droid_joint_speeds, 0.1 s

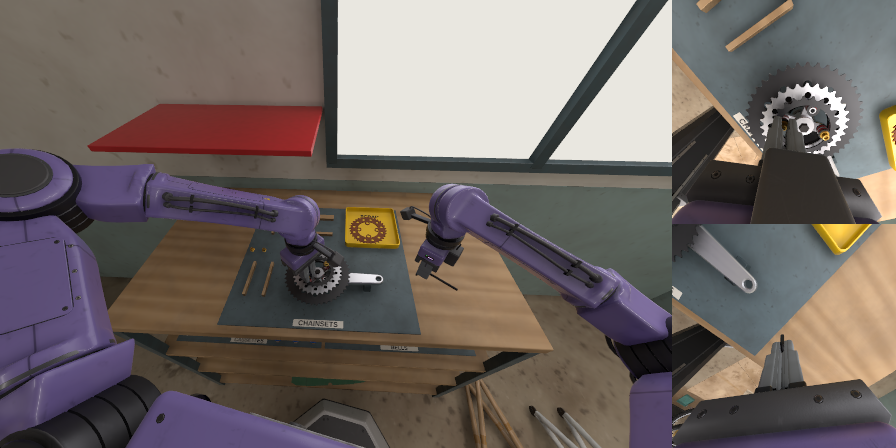R joints 79 41 108 108 -48 -129 -131, 470 -129 123, 0 0 -100, 89 -45 0, 4. L joints 129 43 49 122 -50 -78 147, 419 159 87, 0 0 -100, 87 -49 0, 9. Torso joints 731. Base. Head 13 46. Camera 129 18 599, 68 15 -72, 22 -98 0

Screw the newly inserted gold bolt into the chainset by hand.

[0.00, -0.01, 0.00, -0.01, 0.00, 0.00, 0.00, 1.00, -0.39, 0.20, 0.42, -0.01, -0.11, -0.37, -2.02, 0.99, -0.001, 0.000, 0.000, 0.00, 0.00, 0.00]
